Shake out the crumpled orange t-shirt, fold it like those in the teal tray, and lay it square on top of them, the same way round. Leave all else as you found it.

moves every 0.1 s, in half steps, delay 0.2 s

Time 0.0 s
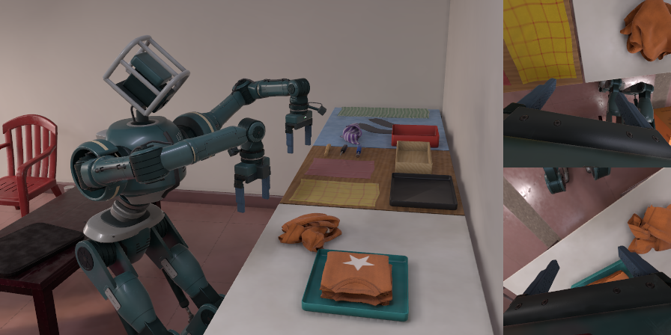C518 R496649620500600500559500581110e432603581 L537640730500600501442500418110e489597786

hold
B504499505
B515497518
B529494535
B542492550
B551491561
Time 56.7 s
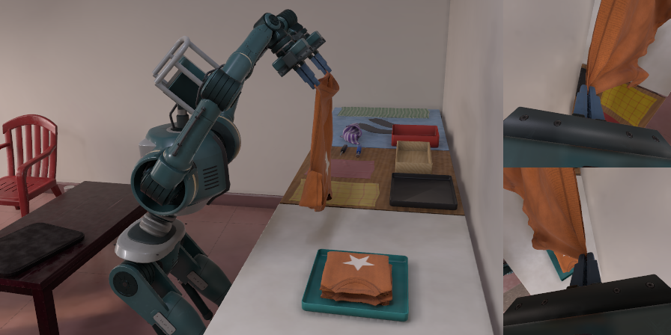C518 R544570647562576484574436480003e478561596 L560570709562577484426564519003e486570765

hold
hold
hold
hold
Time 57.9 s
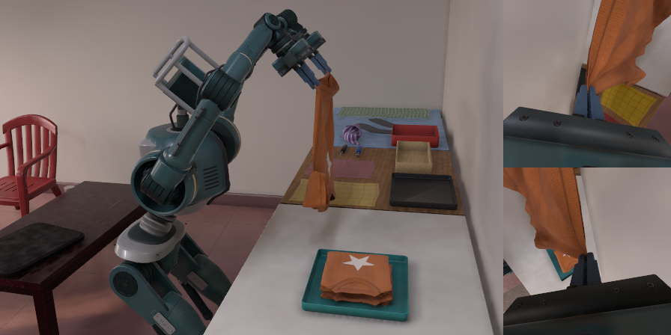C518 R544570647562576484574436480003e478561596 L560570709562577484426564519003e486570765

hold
hold
hold
hold
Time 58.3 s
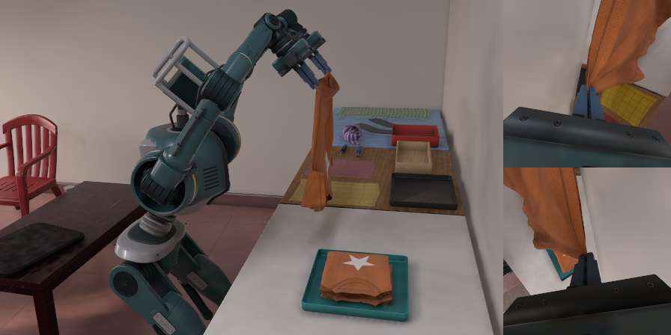C518 R544570647562576484574436480003e478561596 L560570709562577484426564519003e486570765

hold
hold
hold
hold
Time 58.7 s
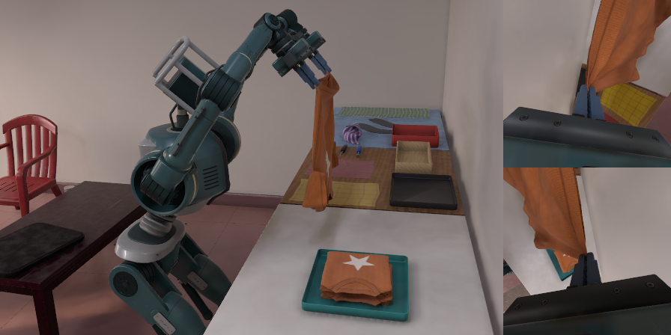C518 R544570647562576484574436480003e478561596 L560570709562577484426564519003e486570765

hold
hold
R487502501501500506500 L488502503501500506500
R473506502503500512500 L473506505506502513500
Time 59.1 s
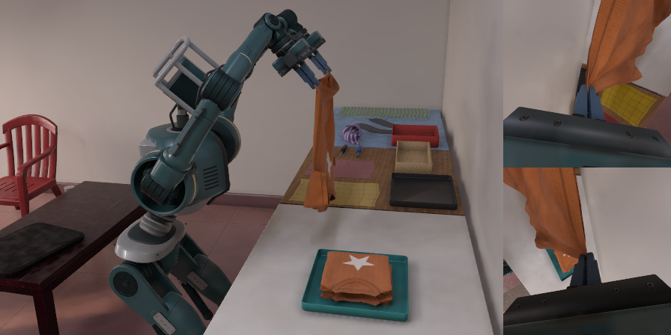C518 R544570647562576484574436480003e478561596 L560570709562577484426564519003e486570765

R467506504502500515500e492496502 L468506506505502516500
R468508506503500517500e492496502 L468508506504500514500
R468508506505500516500e489492502 L469508507504500514500
R468508506505500516500e485490502 L468508506505500516500
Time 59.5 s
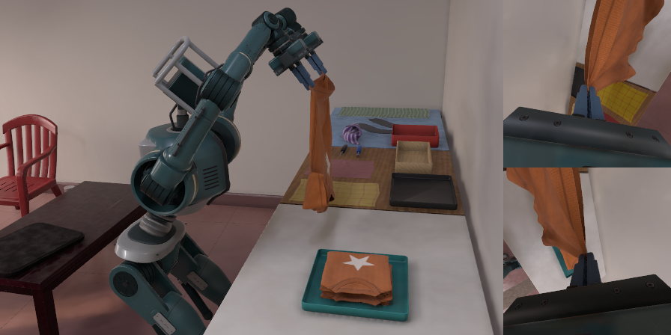C518 R539571647555582485579443479003e477560596 L555571710555582485420557521003e485569764

R469508503504500514500e489494502 L470506504505500516500
R470506504504500514500e496498500 L470508504504500514500
R468508506503500517500 L468508506505500516500
R468508506503500517500 L469508507505500516500
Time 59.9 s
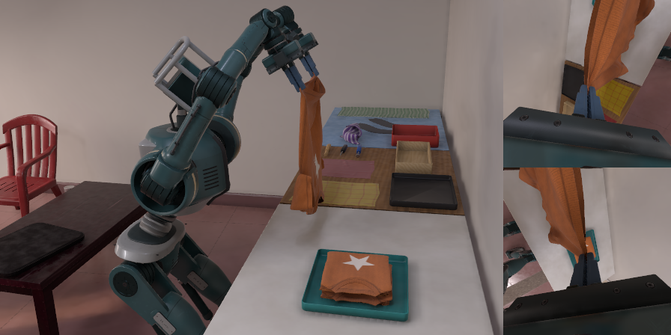C518 R531573648545589488586454477003e475559596 L548573711545589488414546523003e484569764

R468508506503500517500 L468508506503500517500
R469508503505500516500e493496497 L468508506503500517500
R468508506504500514500e489492497 L468508506505500516500
R467506504504500514500e492494498 L468508506504500514500
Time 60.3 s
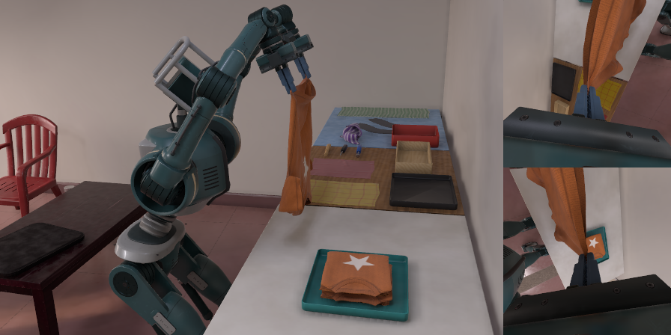C518 R525575650535593490590464477003e475559596 L541575713535593490410536524003e483568763

R468508506505500516500e496498498 L469508507504500514500
R470508504503500517500 L469508507505500516500
R470508504503500517500 L470508504505500516500
R468508506505500516500 L470508504503500517500
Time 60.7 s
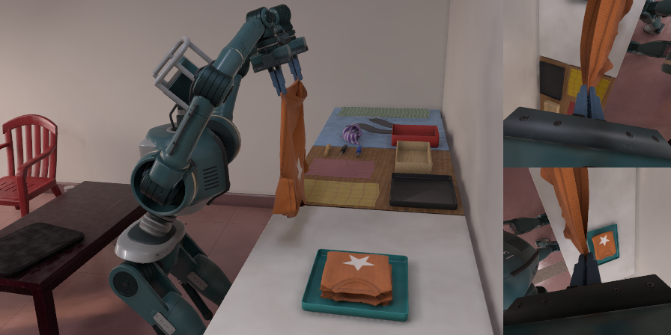C518 R517577651523597493594476475003e474558595 L534577714524597494406524525003e482568763

R468508506504500514500 L468508506503500517500e482490494
R470508504502500515500 L468508506505500516500e468482489
R467508504503500517500 L467508504505500516500e460478485
R468508506505500516500 L470508504505500516500e459478483
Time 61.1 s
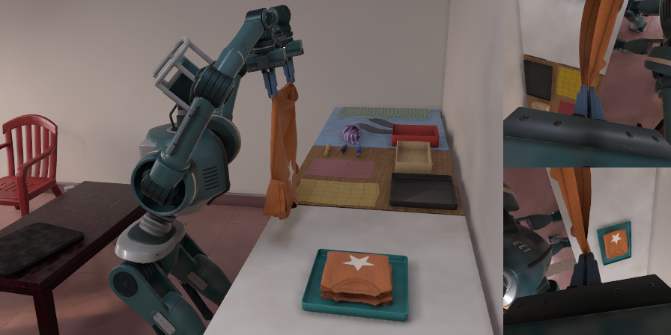C518 R512578652514599496596485475003e474559594 L528578715513599496404514525003e478566762

R470508504505500516500 L471506506504500514500e457478480
R472506503504500514500 L471506506503500512500e459480479
R480504503 L482504504501500509500e474486485
R494502501500500504500
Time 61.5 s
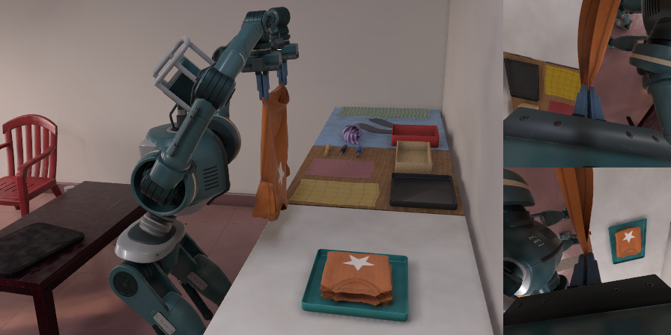C518 R504580653502600499597498475003e475559593 L521580716502600499403502526003e469561759

R500500500 L500500500501500502500
hold
hold
hold
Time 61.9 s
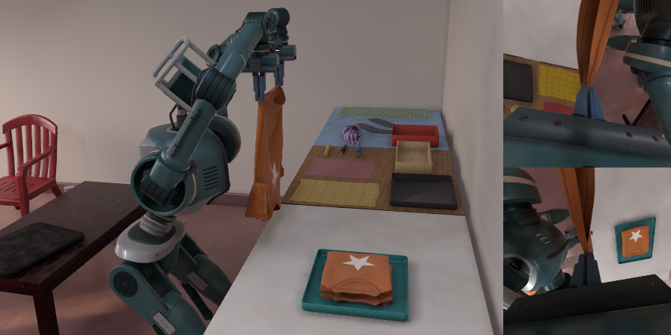C518 R503580653500600499597500475003e475559592 L520580716500600500403500526003e468561758

hold
hold
hold
hold
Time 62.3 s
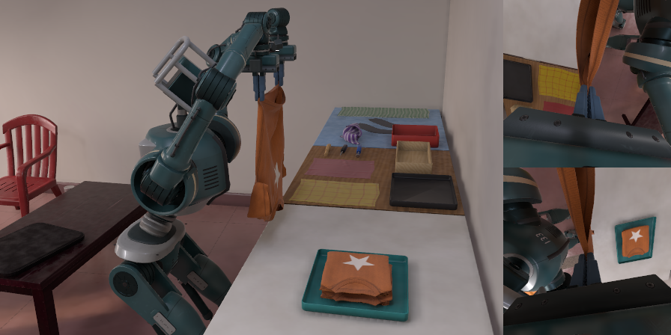C518 R503580653500600499597500475003e475559592 L520580716500600500403500526003e468561758

hold
hold
hold
hold
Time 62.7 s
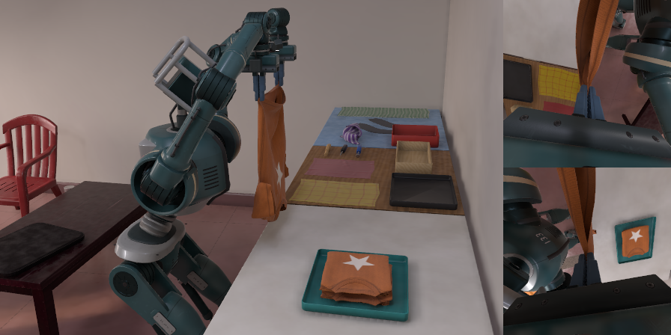C518 R503580653500600499597500475003e475559592 L520580716500600500403500526003e468561758

hold
hold
hold
hold
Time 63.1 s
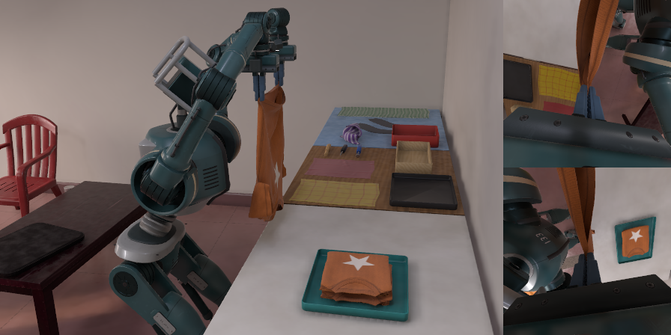C518 R503580653500600499597500475003e475559592 L520580716500600500403500526003e468561758

hold
hold
hold
hold
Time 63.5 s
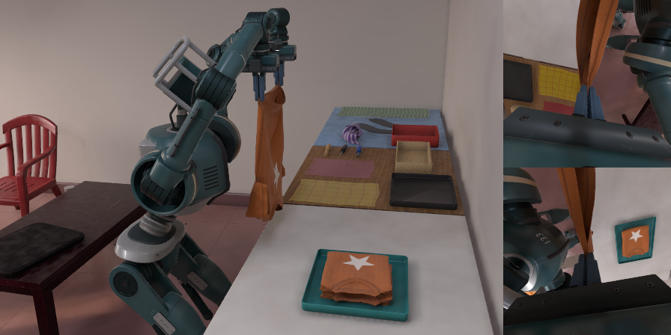C518 R503580653500600499597500475003e475559592 L520580716500600500403500526003e468561758

hold
hold
hold
hold
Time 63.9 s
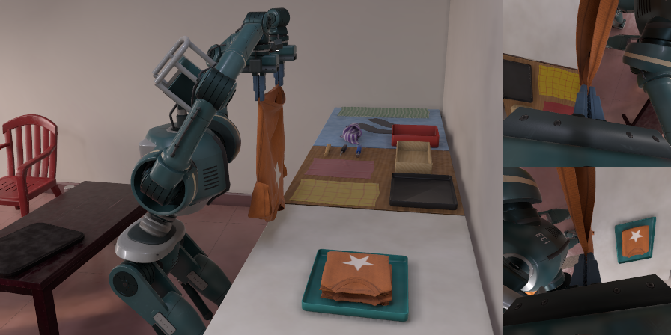C518 R503580653500600499597500475003e475559592 L520580716500600500403500526003e468561758

hold
hold
hold
hold
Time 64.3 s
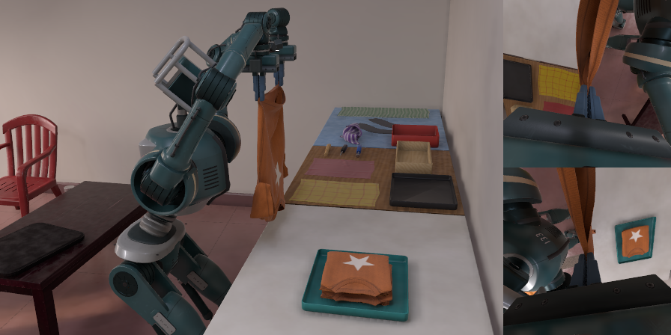C518 R503580653500600499597500475003e475559592 L520580716500600500403500526003e468561758

hold
hold
hold
hold
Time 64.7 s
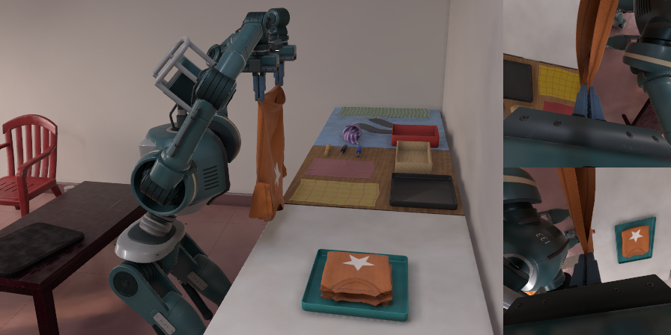C518 R503580653500600499597500475003e475559592 L520580716500600500403500526003e468561758

hold
hold
hold
hold
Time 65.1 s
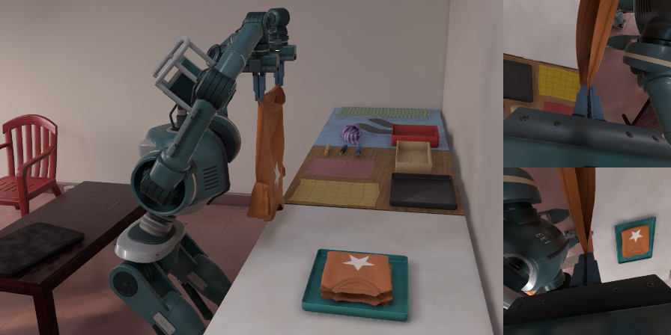C518 R503580653500600499597500475003e475559592 L520580716500600500403500526003e468561758

R500506500e500506500 L500506500e500506500
R500520500e500520500 L500520500e500520500
R500536500e500536500 L500536500e500536500
R500546500e502544499 L500544500e501544502
R500546500e501544497 L500544500e501544502
R500538500e498540501 L500538500e499540498
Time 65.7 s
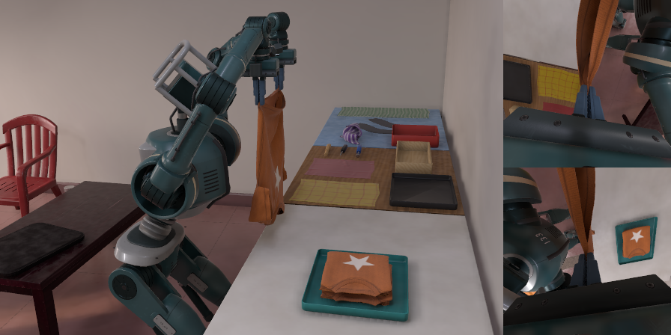C518 R503587653500600499597500475003e475566592 L520587716500600500403500526003e468567758

R500524500e498530504 L500526500e500530496
hold
hold
hold
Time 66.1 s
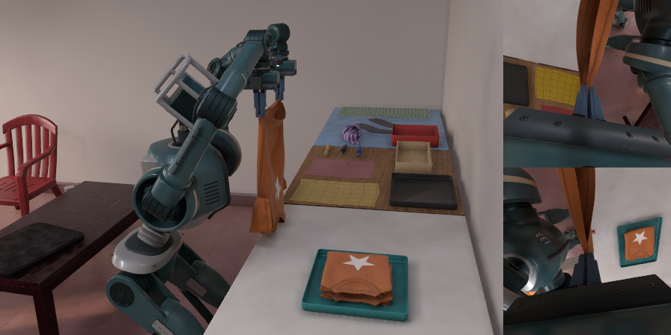C518 R503593653500600500597500475003e475572593 L520593716500600500403500526003e468573758

hold
hold
R512508497501500497500 L512508497501498497500e512506509
R525516494500500493500 L525516494499498494500e527514516
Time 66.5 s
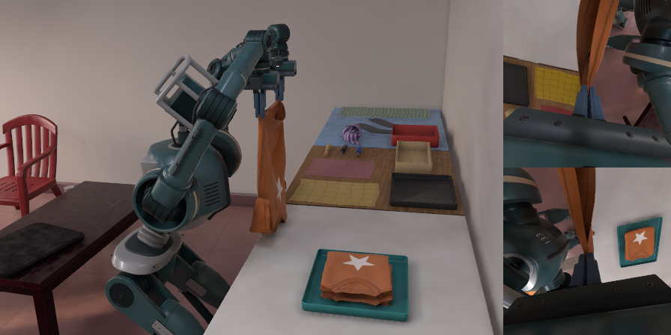C518 R503593653500600499597500475003e475572593 L520593716500600500403500526003e468573758

R532522492499500491500 L531522493498500492500e532518518
R532522492498500492500 L531522493498500492500e529518517
R531522493498500492500 L530522491498500492500e523512511
R531522493499500494500 L532522492498500492500e516508507
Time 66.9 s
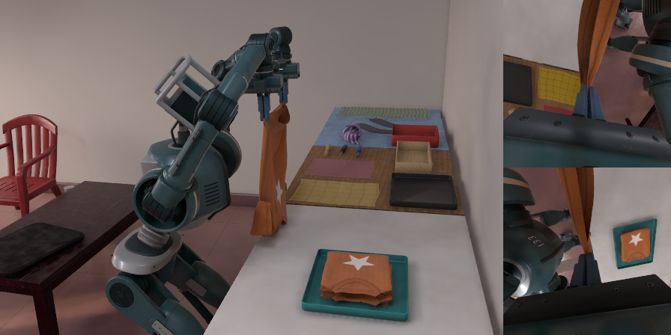C518 R509597651505600499597495475003e477573591 L525597715505600499403505525003e474577761

R531524490499500494500 L531524493499500494500
R531524490499500494500 L531524493499500494500
R532526492498500492500 L532526492499500494500
R534526493498500492500 L532526492498500492500
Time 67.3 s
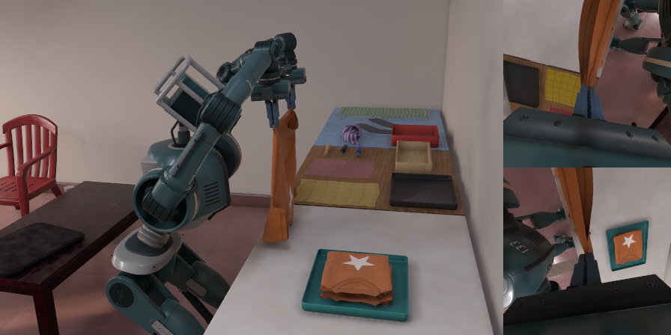C518 R515601650510600498596490475003e479575589 L531601713510600497404510525003e478578762

R534528491499500494500 L534528491498500492500
R534528491499500494500 L534528491499500494500
R536528490499500494500 L536528490499500494500
R536530490500500496500 L537530491499500494500e525510503
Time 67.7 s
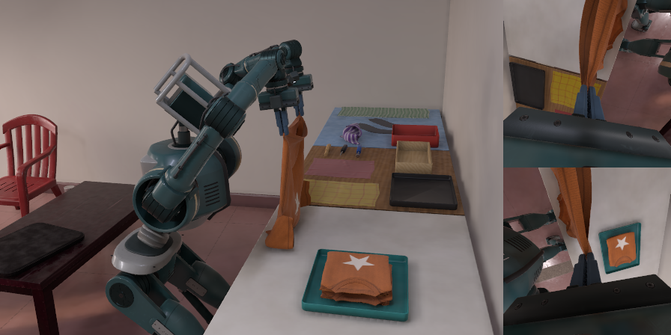C518 R523608648515599496596484475003e481577587 L540608711515599496404515525003e481579762

R539532490500500496500 L539532490497500495500e535518507
R539534490499500494500 L538532489497500495500e531516504
R537534491499500494500 L536532490499500494500
R536532490499502494500 L536532490
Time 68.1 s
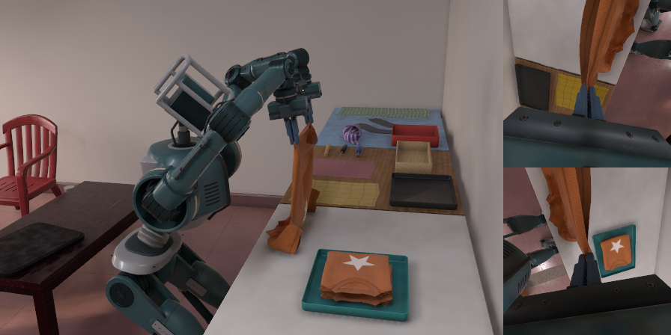C518 R530614646518598495595481475003e485581585 L547614709518598495405519524003e487582763

R536534490499500494500 L537534491500500496500
R537534491500500496500 L537536491499500494500
R534534491500500496500 L532534492498500492500
R532534492499500494500 L531534493
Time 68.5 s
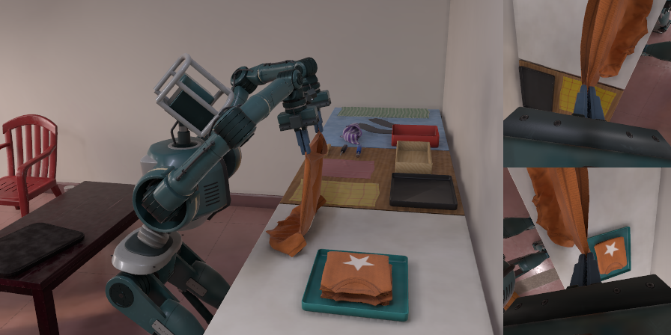C518 R538621644522597494594477476003e488584584 L555621707522598495406522524003e491583762

R528532492498500492500 L530534491499500494500
R528532492499500494500 L528534492499500494500
R528534492499500494500 L526532493499500494500
R527534495499500494500e506506499 L526534493496500493500
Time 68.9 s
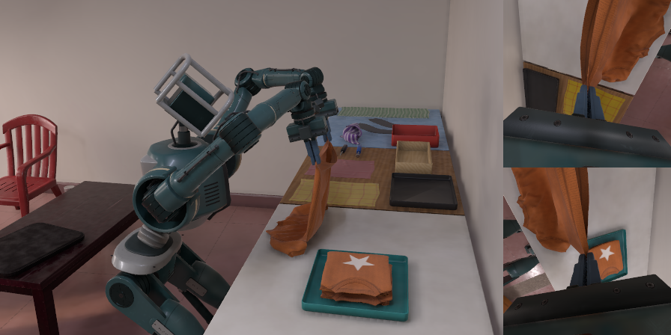C518 R545629642526596493593473476003e490587583 L561629705526596493407527524003e495584761

R526534493499500494500 L526534493498500492500
R525534494498500492500 L525534494499500494500
R524536493498500492500 L525534494499500494500
R525534494498500492500 L523534495498500492500
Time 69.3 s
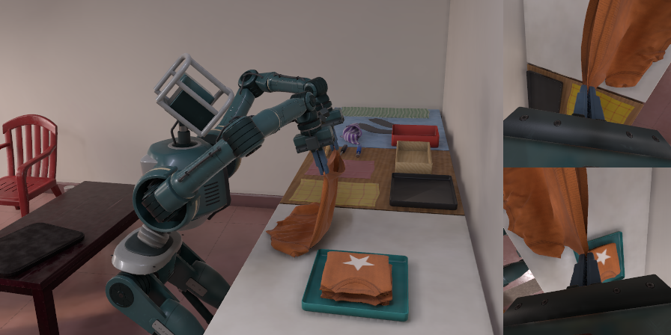C518 R550636641530595492592469476003e492589583 L567636704530595492408531524003e498586761

R522534494499500494500 L522534494498500492500
R518532496499500494500 L520532495499500494500
R512520497 L512520497500500496500
R504508500501500497500
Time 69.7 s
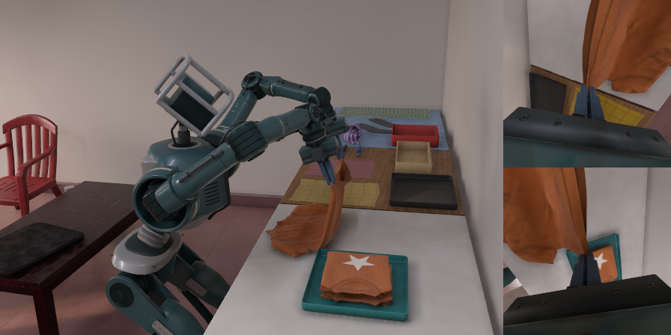C518 R556644639535593491590464477003e494592582 L572644703535593491410536523003e501587761

hold
hold
hold
L500500500 B508500500
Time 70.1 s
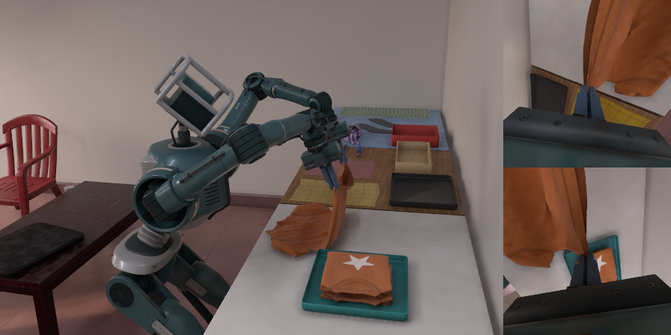C518 R556645639536593491590463477003e494592582 L573645703536593491410537523003e501588761

B520500500
B529500500
B527500500
B514500500
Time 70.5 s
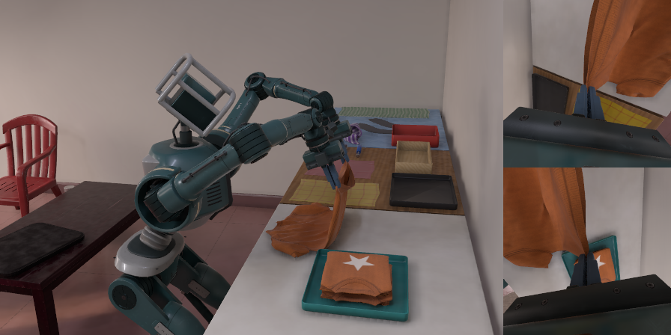C518 R563645637536593491590463477003e501592580 L580645701536593491410537523003e508588759

hold
hold
hold
hold
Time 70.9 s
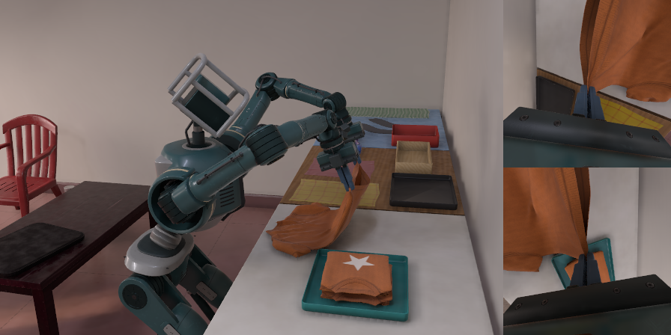C518 R566645637536593491590463477003e505592579 L583645700536593491410537523003e511588758

hold
hold
hold
hold
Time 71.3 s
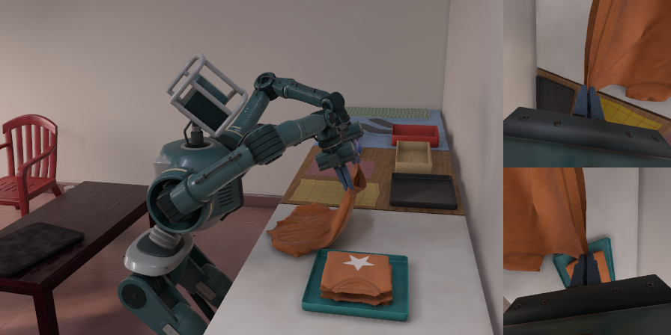C518 R566645636536593491590463477003e504592579 L583645700536593491410537523003e511588758

hold
hold
hold
hold
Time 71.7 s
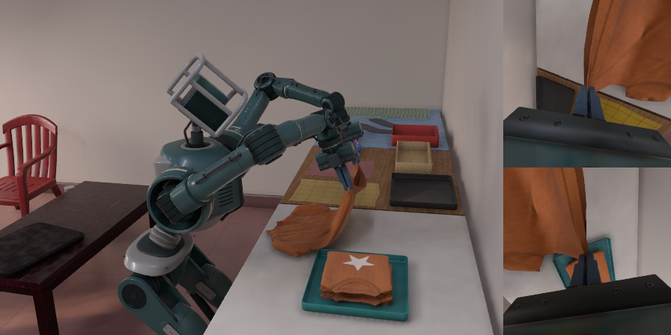C518 R566645636536593491590463477003e504592579 L583645700536593491410537523003e511588758

hold
hold
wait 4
R514514496498500497500 L514516496499500498500
R528528492497500495500 L528530492499500494500
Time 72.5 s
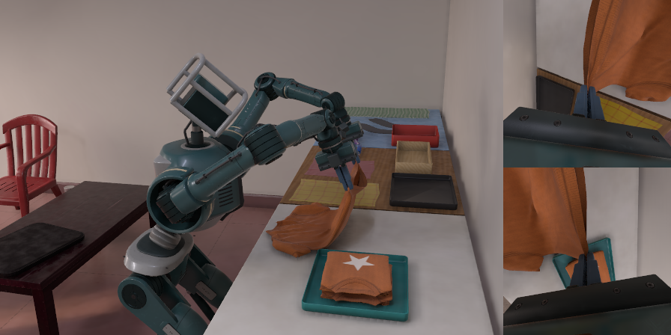C518 R566645636536593491590463477003e504592579 L583645700536593491410537523003e511588758

R534538491499500494500 L534538491499500494500
R532536492499500494500 L532534492499500494500
R532534492499500494500 L532534492498500492500
R534534491499500494500 L532534492498500492500
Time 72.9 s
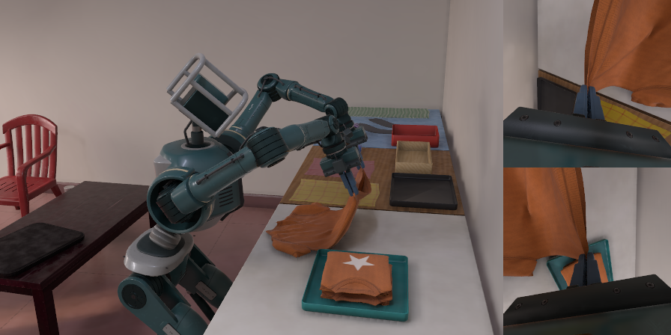C518 R573652635540591490588459477003e507596580 L589652698539591490412541523003e516589756

R532534492499500494500 L531534490499500494500
R531534490498500492500 L531534490499500494500e527518490
R531534493499500491500 L531534493499500494500e528528499
R531534493499500494500 L531534493498500492500
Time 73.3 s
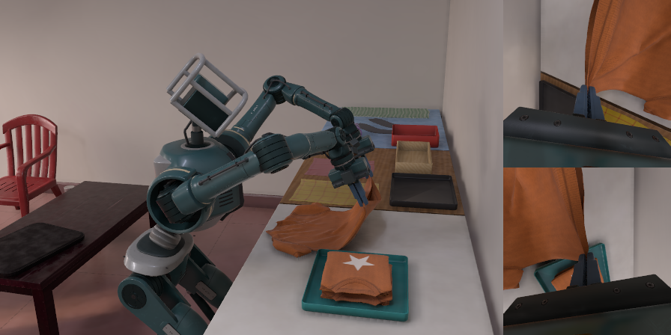C518 R580660633544589488586455478003e510600580 L596660696543589489414545523003e521591753

R530534491499500494500 L530534491
R530532491499500494500 L530532491499500494500
R530534491499500494500 L531532493498500492500
R531532493499500494500 L530534491498500492500
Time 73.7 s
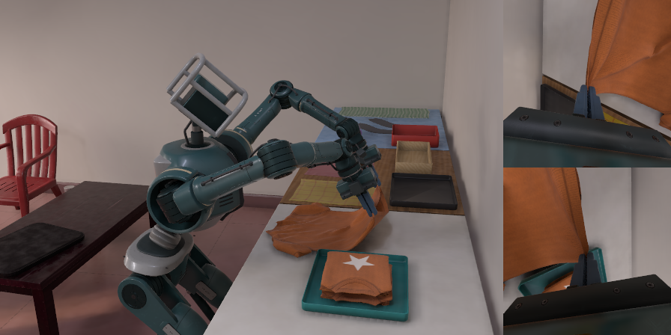C518 R586667631547587488584451478003e513604581 L603667694547587488416549522003e526595751

R531534493498500492500 L530534491499500494500
R532534492498500492500 L531534493499500494500
R532536492499500491500 L532536492498500492500e524526490
R531536490499500491500 L531536490498500492500e526536496
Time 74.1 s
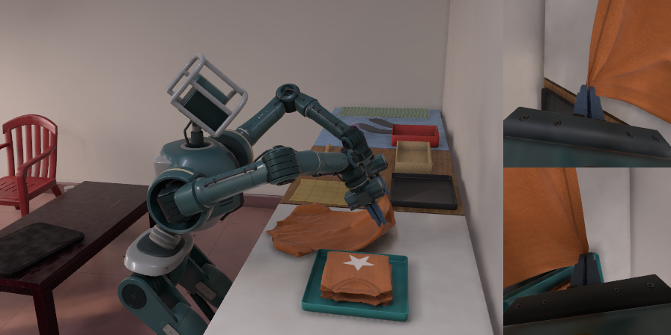C518 R592674630551585486582447479003e515609583 L608674693551585487418552522003e531598747

R530534491499500494500 L531534493498500492500
R528530492499500494500 L529532494498500492500
R525530494499500494500 L525530494
R523528495 L522528494498500497500
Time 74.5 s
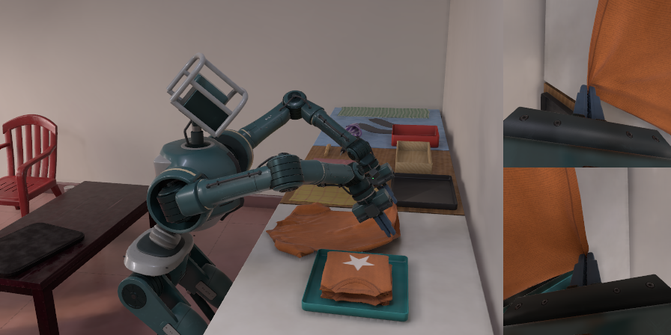C518 R599682628555582486579443479003e518615585 L616682691556582486421558521003e536604745

R518524496 L517524494
R516522495 L516522495
R514520496 L514520496
R512518497 L512518497
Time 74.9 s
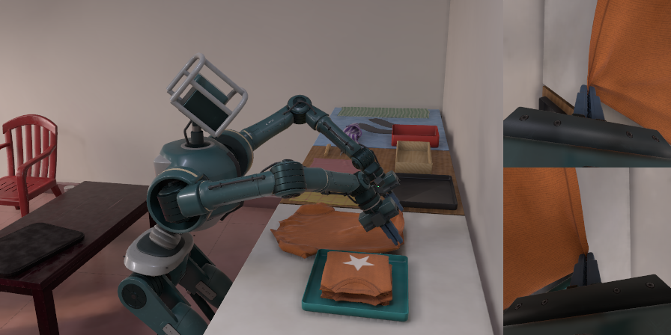C518 R603688627557581485578441480003e519619587 L620688690557581485422559520003e539608742

R508516498 L510516496
R508512498 L508512498
R504508500
hold
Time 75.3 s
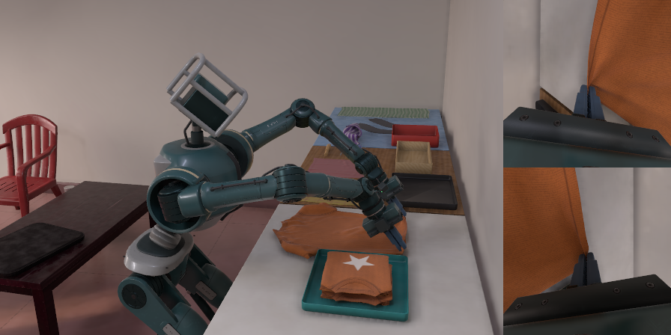C518 R606691626557581485578441480003e520622588 L622691689557581485422559520003e541610740

L501500502
hold
hold
R502500499499500498515 L502500499500500500515
R503498498499502498529 L502500499500500500529
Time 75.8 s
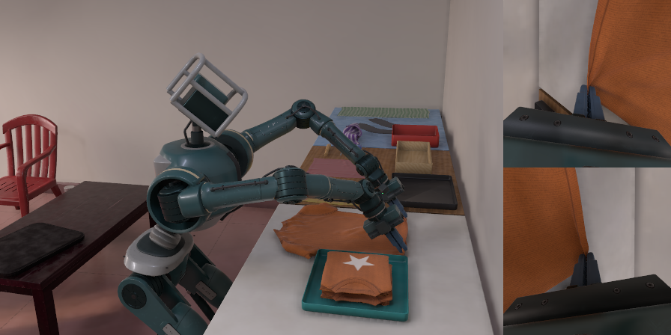C518 R606691626557581485578441480004e520623588 L622691689557581485422559520006e541610740

L502500499
hold
hold
L500502500
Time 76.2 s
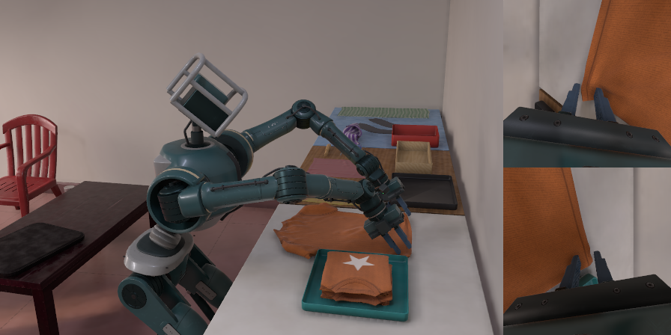C518 R606691626557581484578441479032e520623588 L623691689557581485422559520032e541610739

L500500500
R500498500
R500494500501500502500 L498494501
R498486501501500502503 L497486502501500502503
R494476501501500502503 L494476501502500503500
R488468503500500504503 L492470502
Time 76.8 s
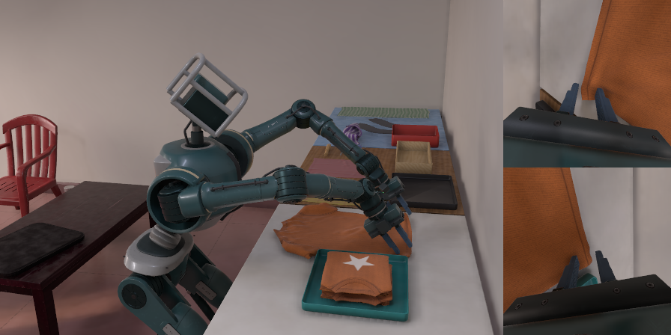C518 R606689626557581485578441479035e520622588 L622689690556581485421558521035e541609740

R486462504501500506500 L488462503500500504500
R486462504501500506500 L484460505501500506500
R483462503501500506500 L484462505501500506500
R480464503501500506500 L481466507502500508500
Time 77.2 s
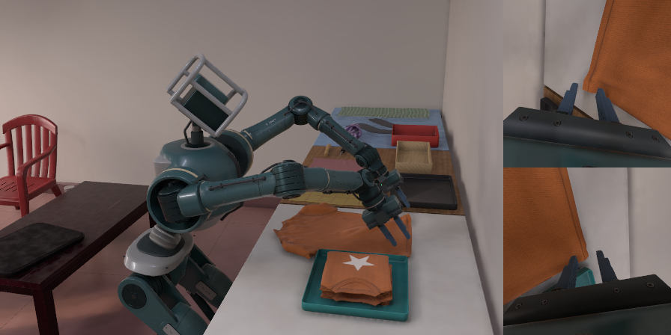C518 R603681627553583486581445478035e519618587 L619681690553583486419555521035e538606742

R473468502502500508500 L476468510502500508500
R464470503502500511500e485470488 L468470513504500510500
R452472502503500512500 L455470518503500512500
R439470500504500514500 L445470525504500514500
